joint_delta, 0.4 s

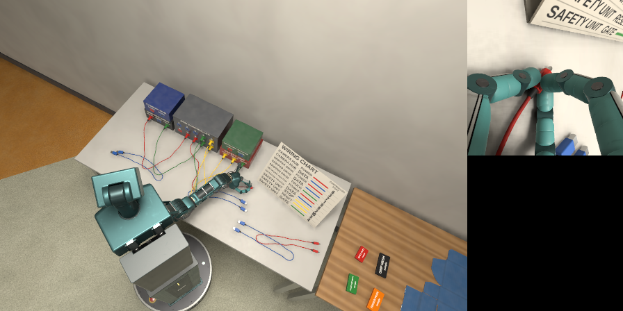R joints 85 23 66 4 -43 88, 52 -596 818, -55 -62 -56, -83 37 41, 5, tips 0 -14 151, 3 2 147, -12 7 151. Torso joints 680. Base. Camera -364 -35 2449, 34 -33 -88, -58 -81 8

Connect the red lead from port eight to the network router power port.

R504480578517439477495t500504499i503502502m505497498 B500500500
